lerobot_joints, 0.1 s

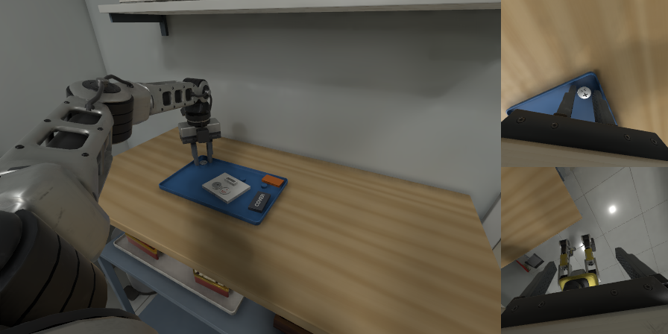R joints 154 35 -111 102 -37 100 -118, 312 -137 1167, 0 0 -100, 0 -100 0, 110. L joints 102 64 -118 43 -74 83 -134, 448 614 869, -1 0 -100, 93 -36 -1, 31. Torso joints 335. Base. Head 45 32. Camera 104 64 1231, 60 60 -52, 71 -71 0
{"right_j1.pos": 153.7, "right_j2.pos": 35.4, "right_j3.pos": -110.7, "right_j4.pos": 102.4, "right_j5.pos": -37.3, "right_j6.pos": 99.5, "right_j7.pos": -118.2, "right_grip.pos": 100, "left_j1.pos": 102.2, "left_j2.pos": 64.3, "left_j3.pos": -118.0, "left_j4.pos": 43.4, "left_j5.pos": -74.2, "left_j6.pos": 82.6, "left_j7.pos": -134.1, "left_grip.pos": 28, "t1.pos": 335.2, "forward.pos": 0.0, "left.pos": 0.0, "turn_left.pos": 0.0, "pan.pos": 45.0, "tilt.pos": 31.6}

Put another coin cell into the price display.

{"right_j1.pos": 153.7, "right_j2.pos": 35.4, "right_j3.pos": -110.7, "right_j4.pos": 102.4, "right_j5.pos": -37.3, "right_j6.pos": 99.5, "right_j7.pos": -118.3, "right_grip.pos": 100, "left_j1.pos": 102.2, "left_j2.pos": 64.3, "left_j3.pos": -118.0, "left_j4.pos": 43.5, "left_j5.pos": -74.2, "left_j6.pos": 82.6, "left_j7.pos": -134.1, "left_grip.pos": 18, "t1.pos": 335.2, "forward.pos": 0.0, "left.pos": 0.0, "turn_left.pos": 0.0, "pan.pos": 44.8, "tilt.pos": 31.5}
